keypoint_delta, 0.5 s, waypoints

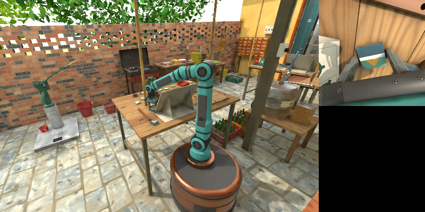R -101 680 1291, 0 100 0, -84 0 55, 68. Base. Camera 697, -2 45 89, 100 5 0

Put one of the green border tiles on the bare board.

R501479501484500512517500490
